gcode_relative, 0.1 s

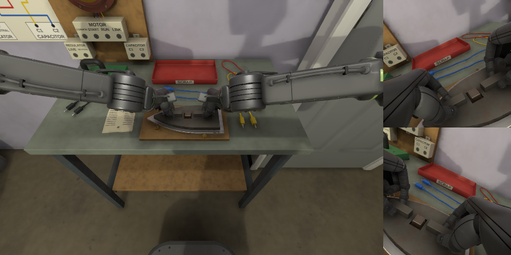R 497 -38 51, 0 34 -94, 100 0 0, 1, tips 13 29 104, 14 49 105, 5 37 58, -8 34 52, -17 33 47. L 496 58 51, 0 -34 -94, -100 -1 0, 1, tips 13 -29 104, 13 -50 105, 6 -37 56, -8 -34 51, -18 -33 46. Base. Head 0 52. Camera 129 0 452, 61 0 -79, 0 -100 0

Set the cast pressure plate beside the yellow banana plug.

T1 G91 G1 X0.2 Y0.3 Z2.9 A0.0 B0.0 C0.0 S0.0
T2 G91 G1 X0.2 Y0.0 Z2.7 A0.0 B0.0 C0.0 S0.0
T2 M100 (middle) 0.1 -0.1 -1.6
T2 M100 (ring) 0.1 0.1 -1.7
